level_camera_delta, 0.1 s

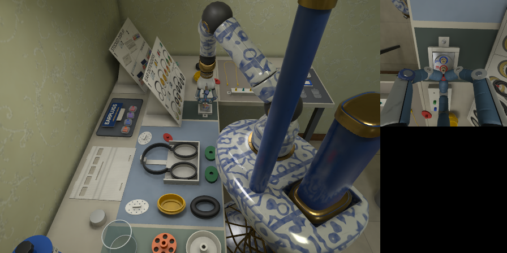R 75 791 1021, 0 100 0, -86 0 52, 6, tips 0 -11 132, 9 5 132, -10 6 132. Base. Camera 843, 0 69 73, 100 0 0

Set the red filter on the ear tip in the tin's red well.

R501508501500500500494t500502498i496497497m504498498
